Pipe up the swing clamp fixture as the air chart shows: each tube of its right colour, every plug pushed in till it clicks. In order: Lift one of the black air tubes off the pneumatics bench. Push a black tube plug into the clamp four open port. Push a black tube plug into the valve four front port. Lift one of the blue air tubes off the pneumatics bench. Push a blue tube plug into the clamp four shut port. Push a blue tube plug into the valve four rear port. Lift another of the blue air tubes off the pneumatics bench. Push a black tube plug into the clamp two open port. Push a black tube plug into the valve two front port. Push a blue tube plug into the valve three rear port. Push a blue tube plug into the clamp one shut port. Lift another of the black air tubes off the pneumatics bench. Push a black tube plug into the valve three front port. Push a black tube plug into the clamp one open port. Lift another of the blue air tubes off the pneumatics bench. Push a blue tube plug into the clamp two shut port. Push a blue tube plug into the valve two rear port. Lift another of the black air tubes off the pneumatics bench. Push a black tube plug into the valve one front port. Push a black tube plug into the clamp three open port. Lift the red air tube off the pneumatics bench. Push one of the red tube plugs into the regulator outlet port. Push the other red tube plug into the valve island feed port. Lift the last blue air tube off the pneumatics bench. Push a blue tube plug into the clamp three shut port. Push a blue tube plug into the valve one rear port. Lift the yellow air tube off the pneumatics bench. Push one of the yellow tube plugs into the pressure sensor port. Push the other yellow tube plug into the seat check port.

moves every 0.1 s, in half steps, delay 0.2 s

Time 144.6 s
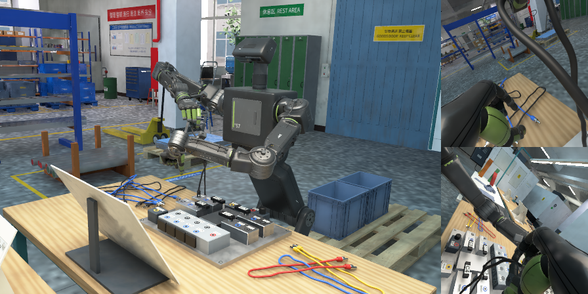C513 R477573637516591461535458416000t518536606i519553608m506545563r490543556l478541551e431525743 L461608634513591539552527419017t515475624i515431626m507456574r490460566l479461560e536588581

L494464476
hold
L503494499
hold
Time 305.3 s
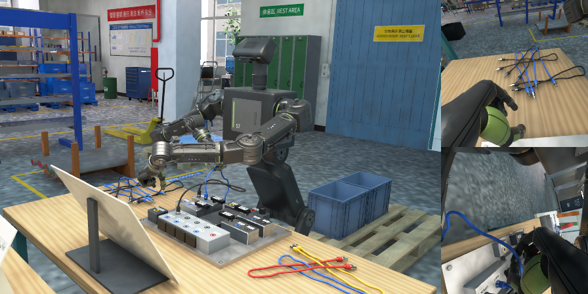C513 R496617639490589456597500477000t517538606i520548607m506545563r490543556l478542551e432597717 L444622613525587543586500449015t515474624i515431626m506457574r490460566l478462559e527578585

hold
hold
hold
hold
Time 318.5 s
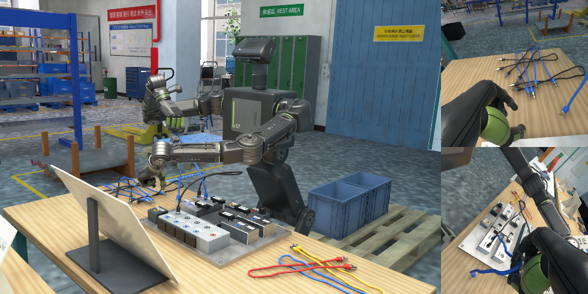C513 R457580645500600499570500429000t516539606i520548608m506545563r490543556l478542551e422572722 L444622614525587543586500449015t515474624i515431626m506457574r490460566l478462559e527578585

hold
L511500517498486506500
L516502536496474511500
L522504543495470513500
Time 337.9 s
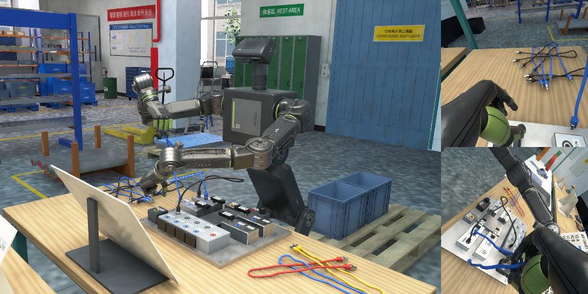C513 R447579625500600500570500429000t516540606i519549608m506545563r490543556l478542551e423570703 L446625602517587547594500466015t515474624i515432626m507456574r490460566l478461560e535581579

hold
hold
hold
hold
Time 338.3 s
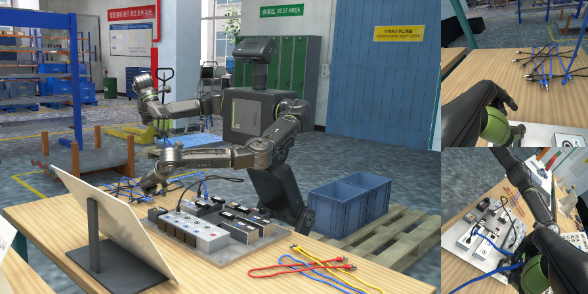C513 R447578625500600500570500429000t516540606i519549608m506545563r490543556l478542551e423570703 L446625602517587547594500466015t515474624i515432626m507456574r490460566l478461560e535581579

hold
hold
hold
hold
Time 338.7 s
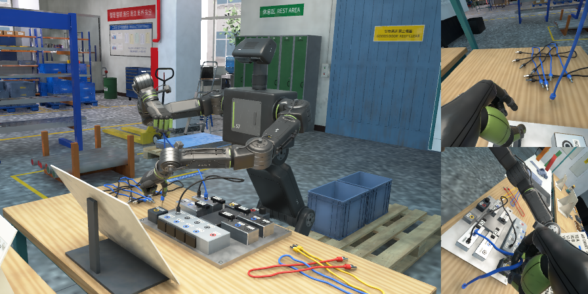C513 R447578625500600500570500429000t516540606i519549608m506545563r490543556l478542551e423570703 L446625602517587547594500466015t515474624i515432626m507456574r490460566l478461560e535581579

hold
hold
hold
hold
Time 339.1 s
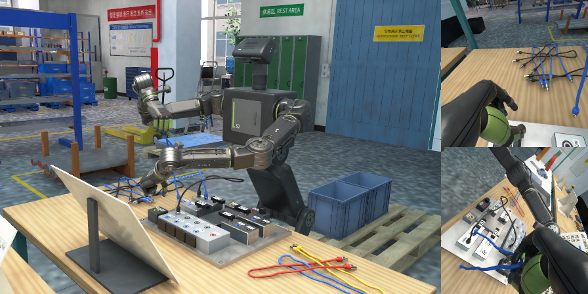C513 R447579625500600500570500429000t516540606i519549608m506545563r490543556l478542551e423570703 L446625602517587547594500466015t515474624i515432626m507456574r490460566l478461560e535581579

hold
hold
hold
hold
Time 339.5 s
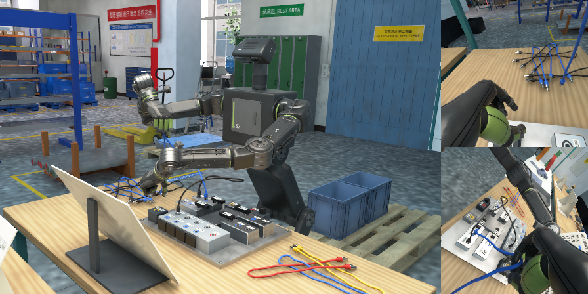C513 R447579625500600500570500429000t516540606i519549608m506545563r490543556l478542551e423570703 L446625602517587547594500466015t515474624i515432626m507456574r490460566l478461560e535581579

hold
hold
hold
hold
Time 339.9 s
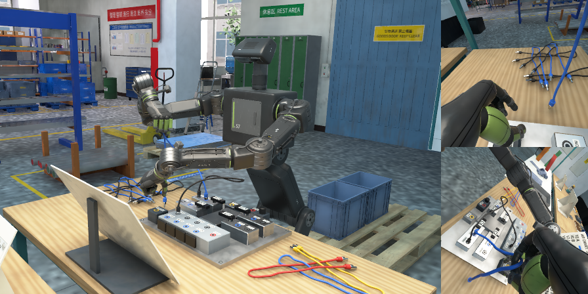C513 R447579625500600500570500429000t516540606i519549608m506545563r490543556l478542551e423570703 L446625602517587547594500466015t515474624i515432626m507456574r490460566l478461560e535581579

hold
hold
hold
hold
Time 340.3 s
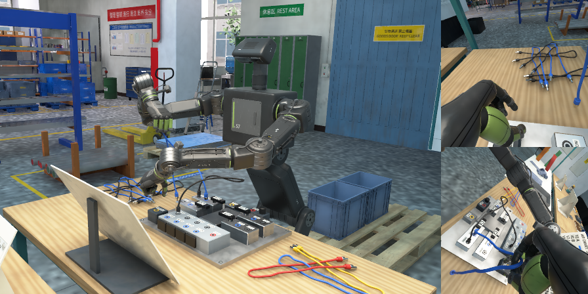C513 R447579625500600500570500429000t516540606i519549608m506545563r490543556l478542551e423570703 L446625602517587547594500466015t515474624i515432626m507456574r490460566l478461560e535581579

hold
hold
hold
hold
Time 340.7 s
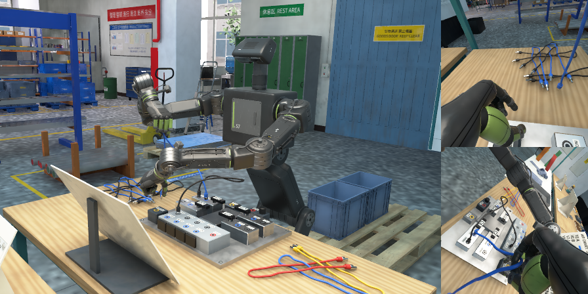C513 R447579625500600500570500429000t516540606i519549608m506545563r490543556l478542551e423570703 L446625602517587547594500466015t515474624i515432626m507456574r490460566l478461560e535581579

hold
hold
hold
hold
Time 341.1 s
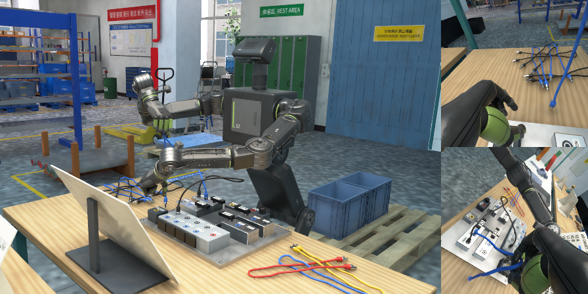C513 R447579625500600500570500429000t516540606i519549608m506545563r490543556l478542551e423570703 L446625602517587547594500466015t515474624i515432626m507456574r490460566l478461560e535581579

hold
hold
hold
hold
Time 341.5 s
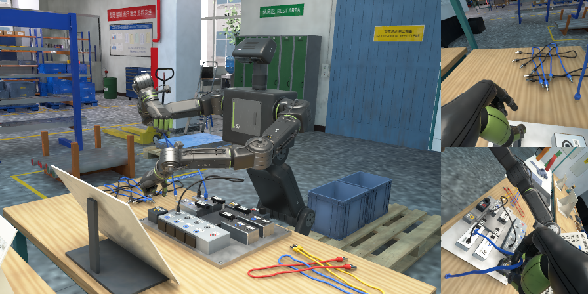C513 R447579625500600500570500429000t516540606i519549608m506545563r490543556l478542551e423570703 L446625602517587547594500466015t515474624i515432626m507456574r490460566l478461560e535581579

hold
hold
hold
hold
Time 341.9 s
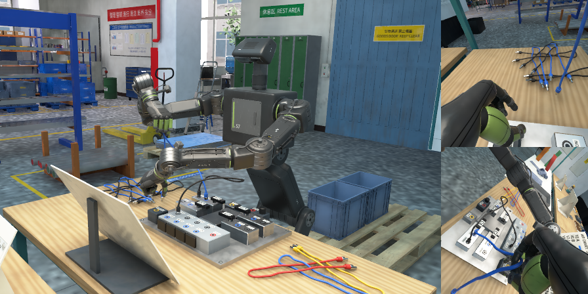C513 R447579625500600500570500429000t516540606i519549608m506545563r490543556l478542551e423570703 L446625602517587547594500466015t515474624i515432626m507456574r490460566l478461560e535581579

hold
hold
hold
hold
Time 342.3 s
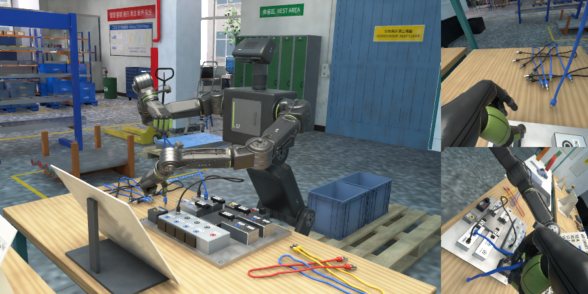C513 R447579625500600500570500429000t516540606i519549608m506545563r490543556l478542551e423570703 L446625602517587547594500466015t515474624i515432626m507456574r490460566l478461560e535581579

R505506504
R509512505
R509514505
R507512505
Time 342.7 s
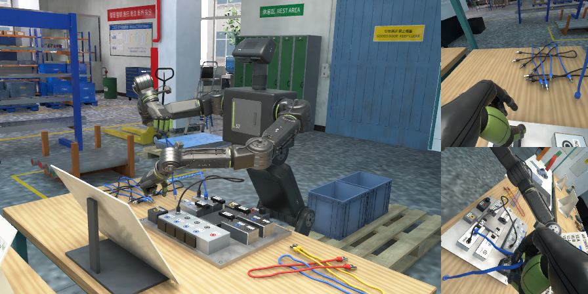C513 R447580626500600500570500429000t516540606i519549608m506545563r490543556l478542551e423571704 L446625602517587547594500466015t515474624i515432626m507456574r490460566l478461560e535581579

hold
R504500501
hold
hold
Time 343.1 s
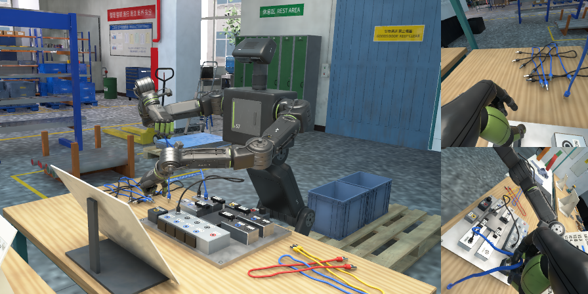C513 R448582626500600500570500429000t516540606i519549608m506545563r490543556l478542551e423572705 L446625602517587547594500466015t515474624i515432626m507456574r490460566l478461560e535581579

hold
R509494516
R517490534e495498530
R522488547e494496538 L504496501
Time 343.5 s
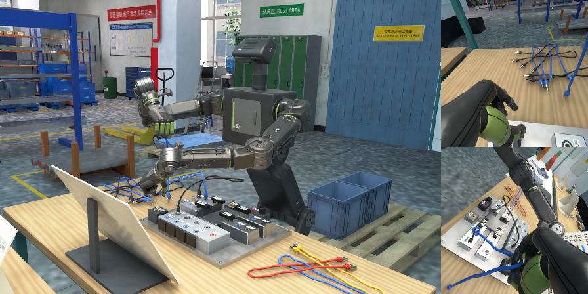C513 R448582627500600500570500429000t516540606i519549608m506545563r490543556l478542551e423572706 L446625602517587547594500466015t515474624i515432626m507456574r490460566l478461560e535581579

R525490552
R528492554
R529494552
R532496549
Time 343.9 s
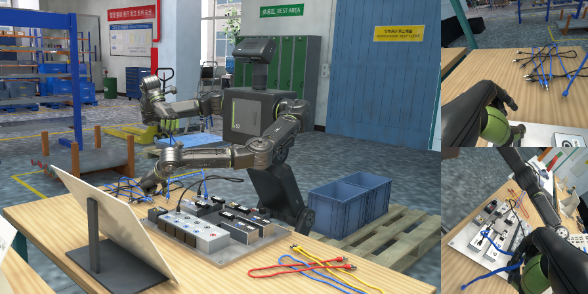C513 R453580638499600500570500429000t516540606i519549608m506545563r490543556l478542551e422572715 L446625602517587547594500466015t515474624i515432626m507456574r490460566l478461560e535581579

R532500549
R533502547
R534504545
R529504537
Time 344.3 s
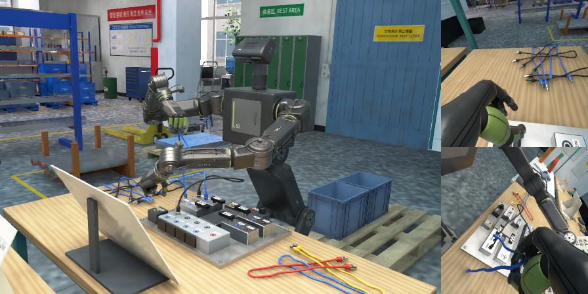C513 R460580650499600499570500429000t516540606i519549608m506545563r490543556l478542551e422572724 L446625602517587547594500466015t515474624i515432626m507456574r490460566l478461560e535581579

R522504526
R513500511
hold
R504498500501500498500
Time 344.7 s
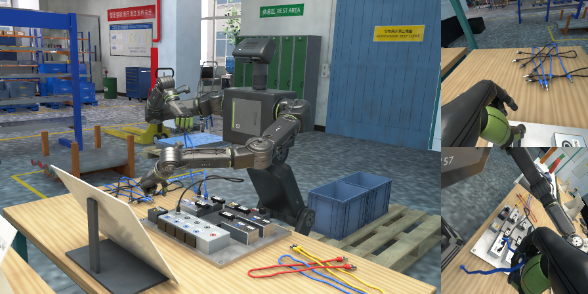C513 R464581655500600500570500429000t516540606i519549608m506545563r490543556l478542551e423572729 L446625602517587547594500466015t515474624i515432626m507456574r490460566l478461560e535581579

hold
R502498501
R502498501
hold
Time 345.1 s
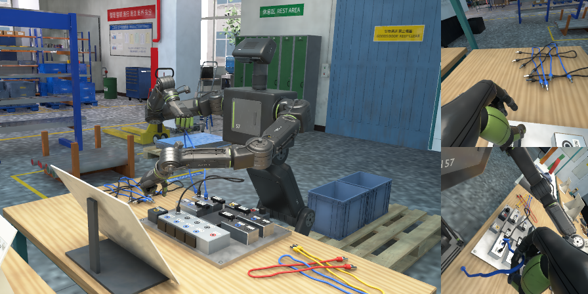C513 R464581655500600500570500429000t516540606i519549608m506545563r490543556l478542551e423572729 L446625602517587547594500466015t515474624i515432626m507456574r490460566l478461560e535581579

hold
hold
hold
hold
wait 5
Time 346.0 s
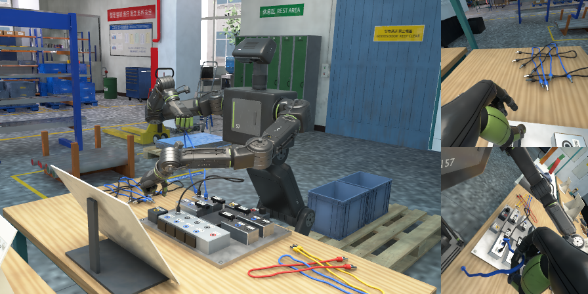C513 R464581655500600500570500429000t516540606i519549608m506545563r490543556l478542551e423572729 L446625602517587547594500466015t515474624i515432626m507456574r490460566l478461560e535581579

hold
hold
R498498489
R492498477
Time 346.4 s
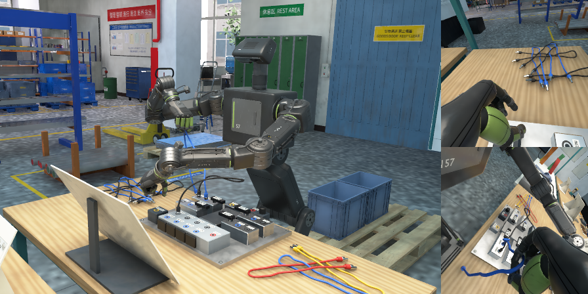C513 R464581655500600500570500429000t516540606i519549608m506545563r490543556l478542551e423572729 L446625602517587547594500466015t515474624i515432626m507456574r490460566l478461560e535581579

R485498466
R481496456
R476496450
R474494445499500502500
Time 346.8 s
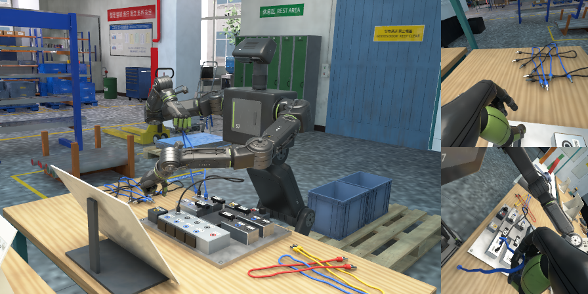C513 R461581649501600500570500429000t516540606i519549608m506545563r490543556l478542551e422573723 L446625602517587547594500466015t515474624i515432626m507456574r490460566l478461560e535581579

R474496445
R475496448
R476496450
R476494452
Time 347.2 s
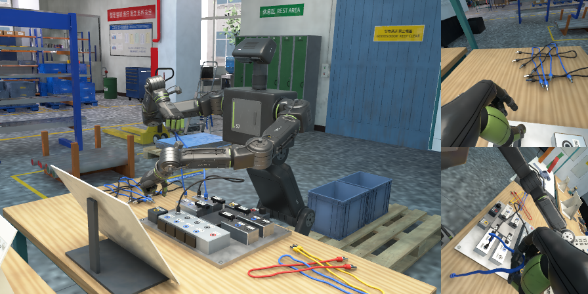C513 R454581637501600500570500429000t516540606i519549608m506545563r490543556l478542551e422572713 L446625602517587547594500466015t515474624i515432626m507456574r490460566l478461560e535581579

R480492458
R481494465
R486494471
R490496477
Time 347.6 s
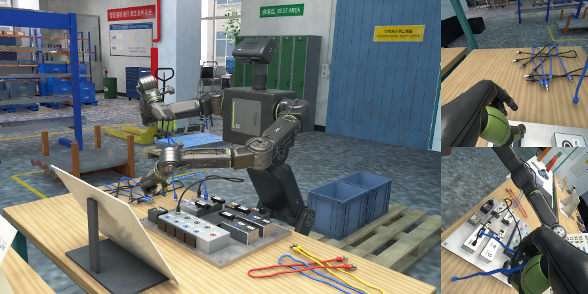C513 R449580628501600500570500429000t516540606i519549608m506545563r490543556l478542551e423571704 L446625602517587547594500466015t515474624i515432626m507456574r490460566l478461560e535581579

R493496484
R497494492
R503494503
R509498514e497498514
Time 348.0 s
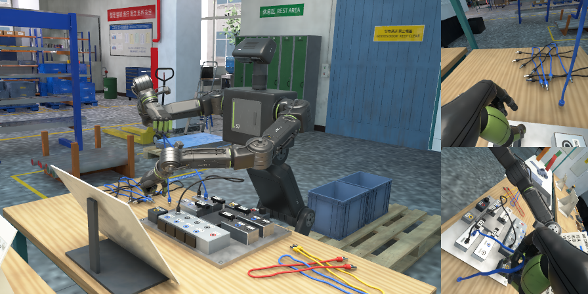C513 R446580623500600500570500429000t516540606i519549608m506545563r490543556l478542551e424570701 L446625602517587547594500466015t515474624i515432626m507456574r490460566l478461560e535581579

R516498525
R520498536
R524500544
R525500546
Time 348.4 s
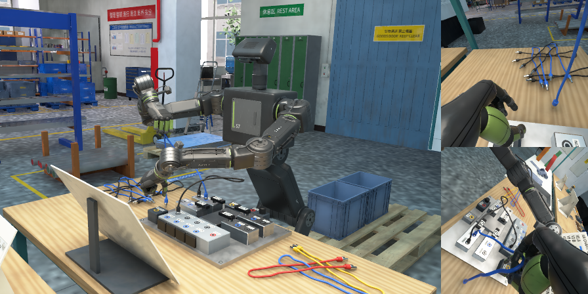C513 R449579628500600500570500429000t516540606i519549608m506545563r490543556l478542551e423570706 L446625602517587547594500466015t515474624i515432626m507456574r490460566l478461560e535580579

R523500539
R520500531
R515500521
R512500513
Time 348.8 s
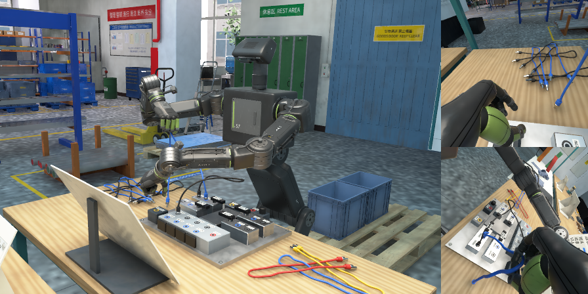C513 R453580636500600500570500429000t516540606i519549608m506545563r490543556l478542551e422572713 L446625602517587547594500466015t515474624i515432626m507456574r490460566l478461560e535580579

hold
hold
hold
hold
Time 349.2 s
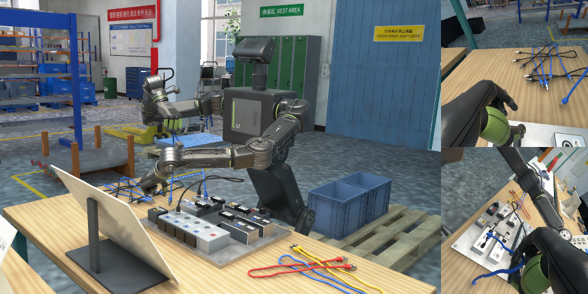C513 R454580638500600500570500429000t516540606i519549608m506545563r490543556l478542551e422572714 L446625602517587547594500466015t515474624i515432626m507456574r490460566l478461560e535580579

L502506522496508500500
L503516546494518500500
L502524567491524501500
L501528575489528502500
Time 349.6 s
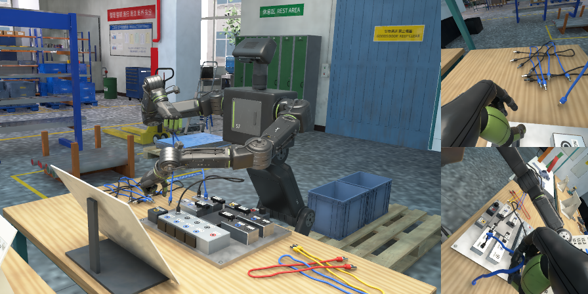C513 R454580638500600500570500429000t516540606i519549608m506545563r490543556l478542551e422572714 L446627607520588544592499460015t515474624i515432626m507456574r490460566l478461560e533581581

L500530582487530501500
L503530581487530501500
L506530579489528502500e466504532
L509530576490528503500
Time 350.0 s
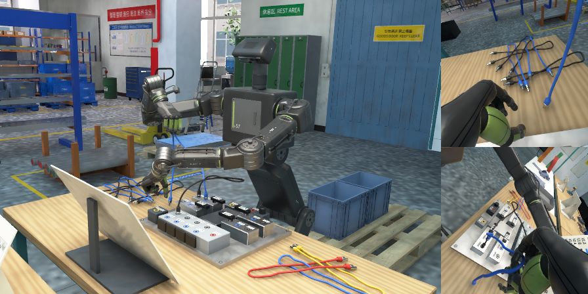C513 R454580638500600500570500429000t516540606i519549608m506545563r490543556l478542551e422572714 L447635625528592528579495439015t515474624i515432626m507456574r490460566l478461560e526584587

L518528563490522503500
L526526549492516503500
L526520532
L524512520
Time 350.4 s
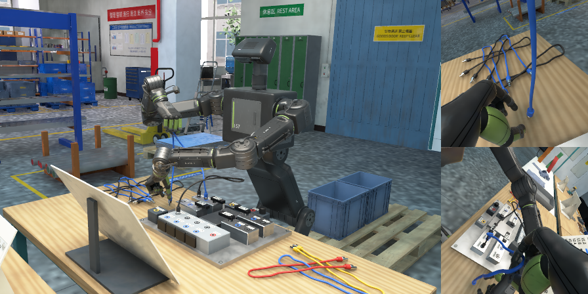C513 R454580638500600500570500429000t516540606i519549608m506545563r490543556l478542551e422572714 L450641637530594519570492429015t515474624i515432626m507456574r490460566l478461560e523586591

L515506510
hold
hold
hold
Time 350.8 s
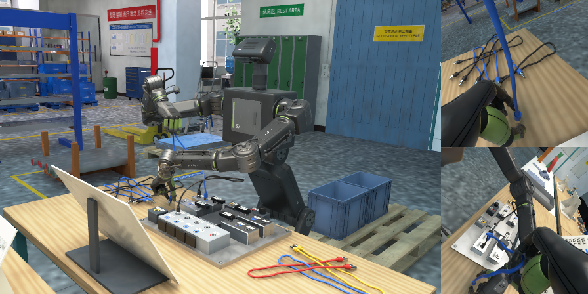C513 R454580638500600500570500429000t516540606i519549608m506545563r490543556l478542551e422572714 L453643639529594518570492429015t515474624i515432626m507456574r490460566l478461560e525587590

hold
Lt500495500i500505500
L504498500
Lt500495500i500505500
L504498501t500496500i500505500
